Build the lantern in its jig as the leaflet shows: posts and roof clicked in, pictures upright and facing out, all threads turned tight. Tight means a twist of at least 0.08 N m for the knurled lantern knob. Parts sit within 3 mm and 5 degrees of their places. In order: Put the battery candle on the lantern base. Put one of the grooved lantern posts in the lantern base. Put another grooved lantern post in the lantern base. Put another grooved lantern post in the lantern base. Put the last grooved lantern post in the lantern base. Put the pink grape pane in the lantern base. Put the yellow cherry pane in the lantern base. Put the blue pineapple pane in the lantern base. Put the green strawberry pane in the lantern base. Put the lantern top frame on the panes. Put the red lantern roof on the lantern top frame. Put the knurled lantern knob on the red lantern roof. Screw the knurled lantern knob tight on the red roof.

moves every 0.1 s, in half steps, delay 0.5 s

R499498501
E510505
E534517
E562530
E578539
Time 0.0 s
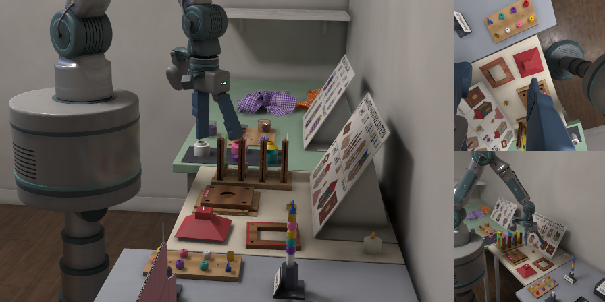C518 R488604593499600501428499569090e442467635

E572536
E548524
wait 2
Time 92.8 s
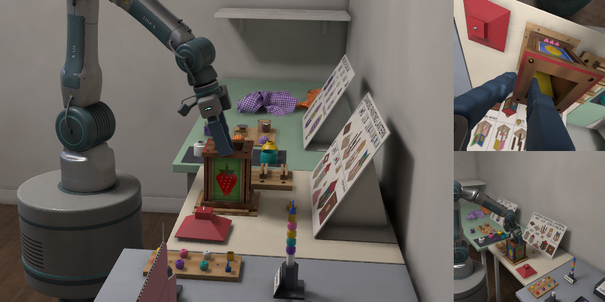C518 R502625629531595498508500600024e408516668

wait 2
R488474505
R482454506500504500507
R481456486506518501500
R486474461513538507516
R488492433518560511500
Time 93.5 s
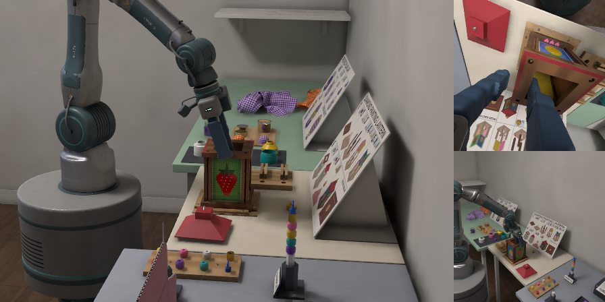C518 R502625629531595498508500600038e408517667

R488504419520576514500
R489520418520580513500
R489532427518580515500
R489544434514582514500
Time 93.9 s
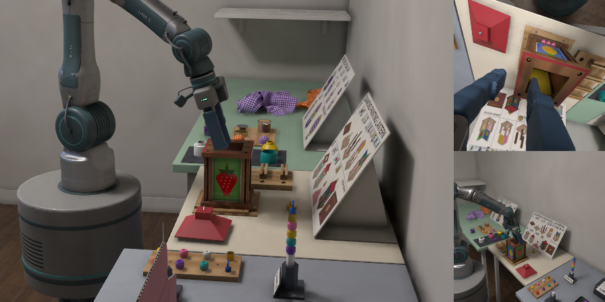C518 R500619629531595497514498599045e403516670

R489552440511584515500
R490558441509586515500
R490560443506584516500
R491554452503570513500
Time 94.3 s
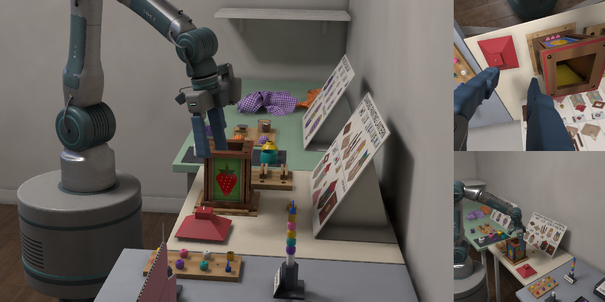C518 R498620613521598499562488578054e413517663

R493540463501552510500
R495520480500528504500
R497504494498510500500
hold
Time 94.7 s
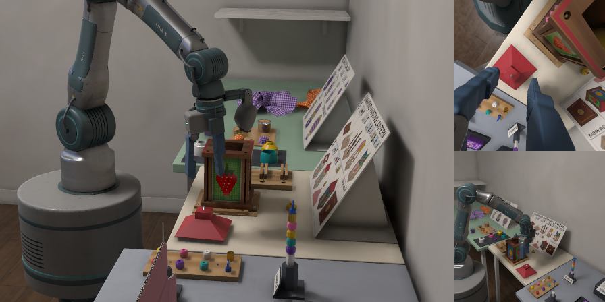C518 R496631599508600500597492525054e425520652

hold
R496520503500498500500
R494540503
R494544501
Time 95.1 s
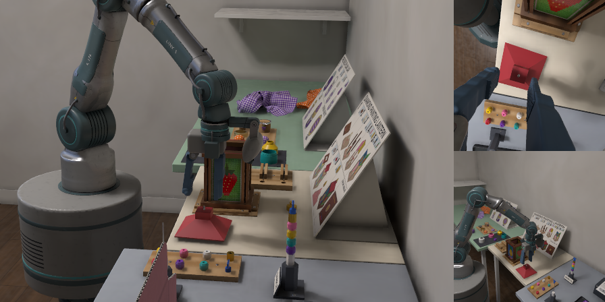C518 R495640591500600501599500485054e433524644

R494534503
R494528503
R496524501
R496514501
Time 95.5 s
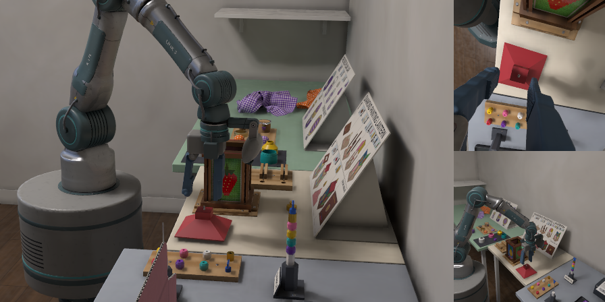C518 R494641591500600500599500484054e434525643

hold
hold
R498498500500500500460
R500498500500500500460
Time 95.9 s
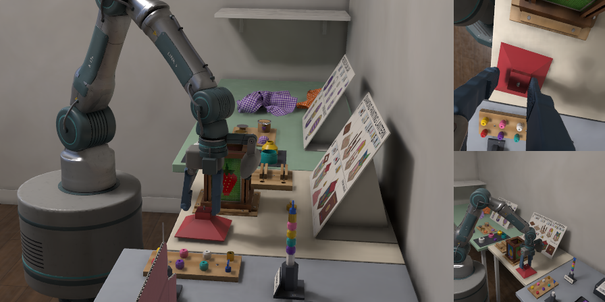C518 R493650592500600500599500485054e437526641

R500498500500500500460
R498498500500500500460
R498498500500500500464
hold
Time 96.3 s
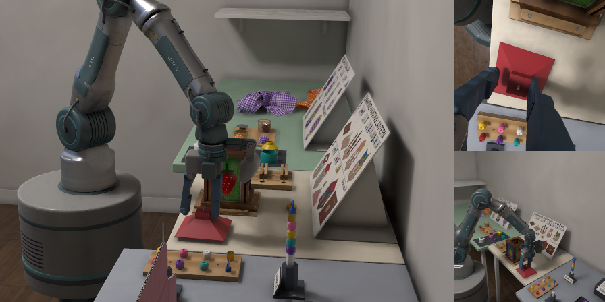C518 R493653592500600500599500485054e437527640

hold
hold
R499468504
R499438508
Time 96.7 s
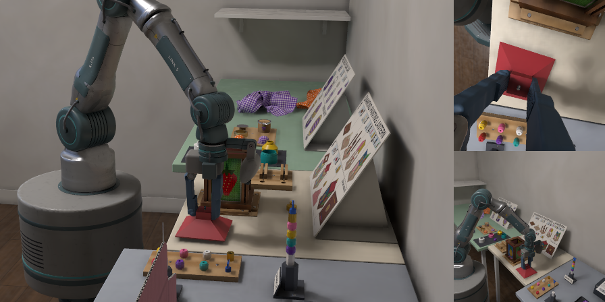C518 R493653592500600500599500485035e437527640

R501414516500498500500
R504404524
R506398527500498500500
R506400527500498500500
R509402531
R510406541500498500500
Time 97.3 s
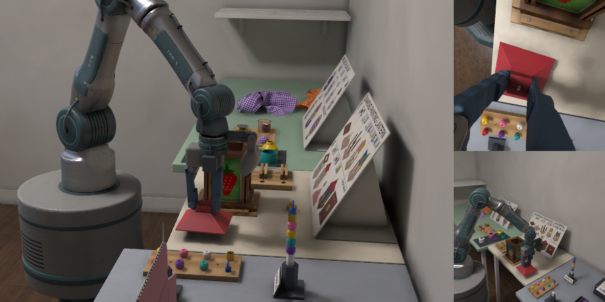C518 R493646592500600500599500485035e435525643

R514420559500496500500
R520438574
R525464586502498502500
R526486594502498502500
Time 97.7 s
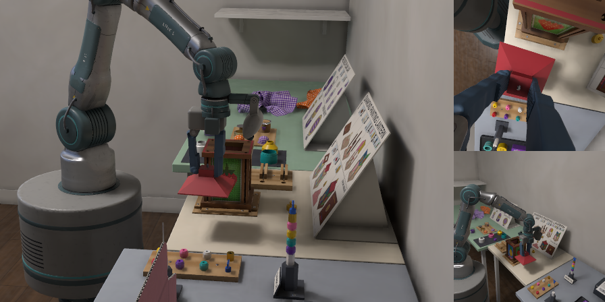C518 R495626598500600500599500486035e426521652

R526500598502496500500
R525506594
R521508578
R516506557
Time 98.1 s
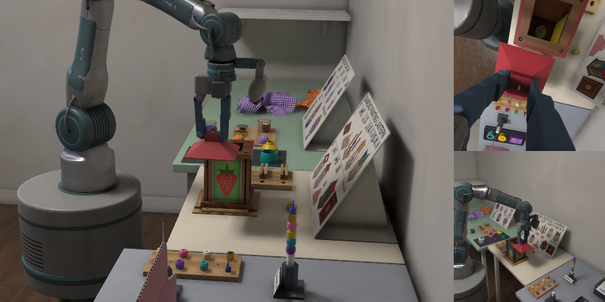C518 R498609610500600499599500488035e420518659

R507506529
R501506510
R498504500
hold
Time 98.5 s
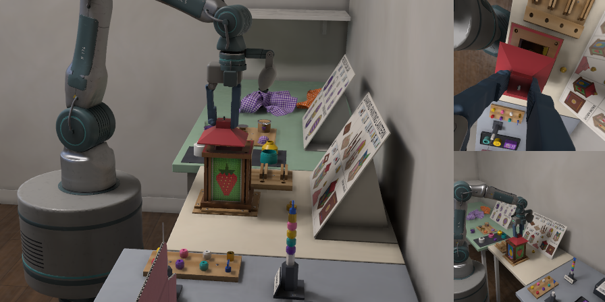C518 R504608630499600499600501490035e419518664

R496500500
hold
hold
R498496500
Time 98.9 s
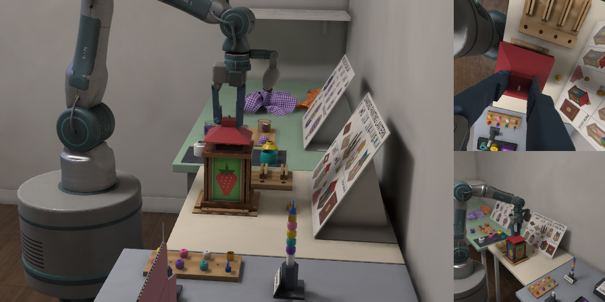C518 R507610638499600500600501490035e420518665

R498498500
R498504500500498498500
R498512502500498496500
R498514502500498496500
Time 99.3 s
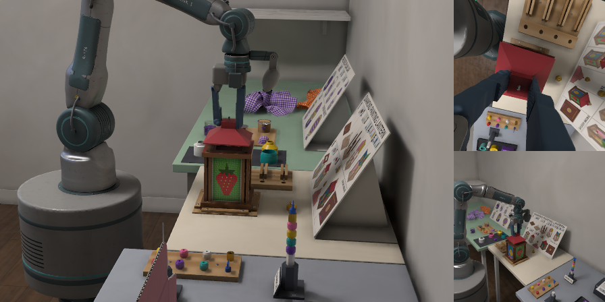C518 R507610638499600500600501490035e420518665

R496514500
hold
R498500500
hold
hold
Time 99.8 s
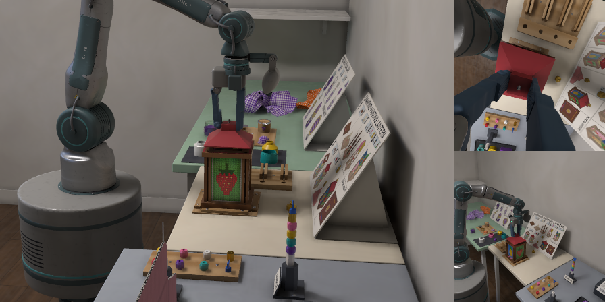C518 R507612638501600500600499491035e420518665

R496504500
R496510500
R498512500
R498516500
